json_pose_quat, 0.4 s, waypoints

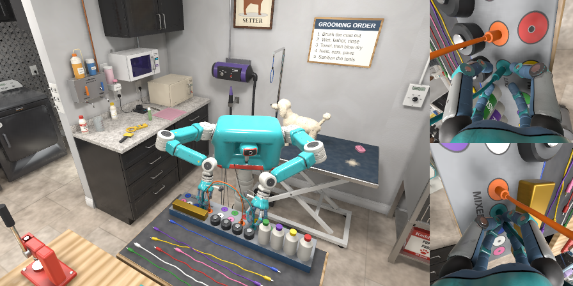R 469 -229 988, 34 -13 -93, 35 -90 25, 1, tips 0 -3 122, 10 0 123, 0 11 123, -6 0 122. L 576 39 988, 40 -24 -88, -91 -25 -34, 39, tips 0 26 123, 26 0 123, 0 -26 123, -26 0 123. Base. Camera 1487 -53 1923, -87 -9 -48, -10 99 -1
{"right": {"position": [0.469, -0.229, 0.988], "rotation": [0.100, 0.963, 0.196, 0.156], "gripper": 0.001, "thumb": [0.000, -0.003, 0.122], "index": [0.010, 0.000, 0.123], "middle": [0.000, 0.011, 0.123], "ring": [-0.006, 0.000, 0.122]}, "left": {"position": [0.576, 0.039, 0.988], "rotation": [0.034, -0.754, 0.612, -0.239], "gripper": 0.039, "thumb": [0.000, 0.026, 0.123], "index": [0.026, 0.000, 0.123], "middle": [0.000, -0.026, 0.123], "ring": [-0.026, 0.000, 0.123]}, "base": [0.000, 0.000, 0.000]}

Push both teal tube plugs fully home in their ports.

{"right": {"position": [0.470, -0.229, 0.985], "rotation": [0.100, 0.963, 0.197, 0.155], "gripper": 0.000, "thumb": [0.000, 0.016, 0.107], "index": [-0.020, 0.000, 0.100], "middle": [0.000, -0.020, 0.100], "ring": [0.022, 0.000, 0.100]}, "left": {"position": [0.574, 0.040, 0.981], "rotation": [0.039, -0.743, 0.602, -0.290], "gripper": 0.040, "thumb": [0.000, 0.027, 0.123], "index": [0.027, 0.000, 0.123], "middle": [0.000, -0.027, 0.123]}}
